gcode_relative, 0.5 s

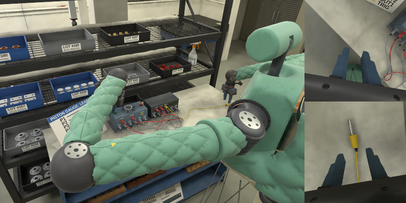R 349 -599 56, -3 -6 -100, -89 45 0, 39. L 654 303 311, 25 5 -97, 18 -98 0, 23. Camera -20 901 957, 49 -68 -55, -80 -60 3

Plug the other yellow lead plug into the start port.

T1 G91 G1 X-4.3 Y-5.6 Z-19.3 A-8.9 B4.1 C-0.4 S27.1
T2 G91 G1 X-0.1 Y0.0 Z0.1
